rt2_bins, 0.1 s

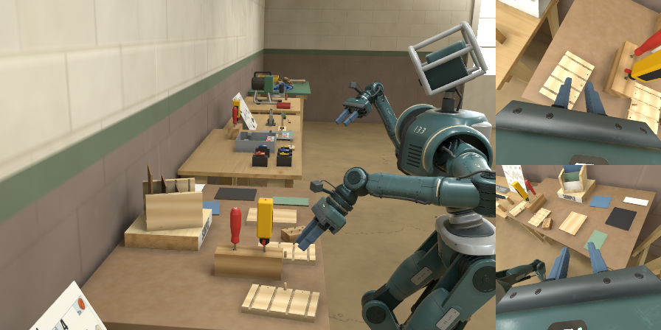R 311 -427 328, 63 52 -58, 64 -77 0, 36. L 471 431 163, 64 13 -76, 19 -98 -1, 26. Base. Camera 501 1643 680, 9 -96 -25, -100 -10 1

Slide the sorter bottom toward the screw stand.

0 128 128 128 128 128 128 173 128 128 128 128 128 128 194 129 137 131
